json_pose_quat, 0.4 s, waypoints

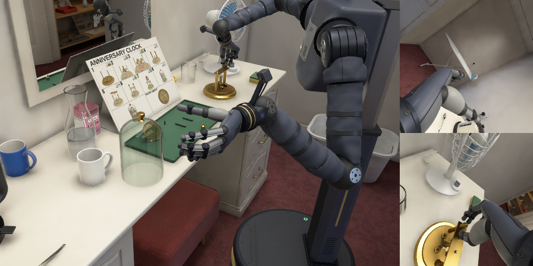R 376 -511 137, 0 0 -100, -47 -88 0, 24, tips 15 27 124, 24 67 125, 6 66 125, -10 40 62, -22 39 56. L 447 562 390, 97 20 12, 19 -98 10, 96, tips 15 12 123, 21 -106 124, 4 -106 125, -13 -107 122, -28 -104 102. Camera 373 1229 762, 5 -86 -51, -99 -9 5
{"right": {"position": [0.376, -0.511, 0.137], "rotation": [0.000, 0.970, -0.241, 0.001], "gripper": 0.024, "thumb": [0.015, 0.027, 0.124], "index": [0.024, 0.067, 0.125], "middle": [0.006, 0.066, 0.125], "ring": [-0.010, 0.040, 0.062], "little": [-0.022, 0.039, 0.056]}, "left": {"position": [0.447, 0.562, 0.390], "rotation": [0.039, -0.656, -0.103, -0.747], "gripper": 0.096, "thumb": [0.015, 0.012, 0.123], "index": [0.021, -0.106, 0.124], "middle": [0.004, -0.106, 0.125], "ring": [-0.013, -0.107, 0.122], "little": [-0.028, -0.104, 0.102]}}

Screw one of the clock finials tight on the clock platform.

{"right": {"position": [0.374, -0.511, 0.137], "rotation": [0.000, 0.994, 0.113, 0.001], "middle": [0.006, 0.065, 0.125], "ring": [-0.010, 0.040, 0.064], "little": [-0.021, 0.039, 0.059]}}
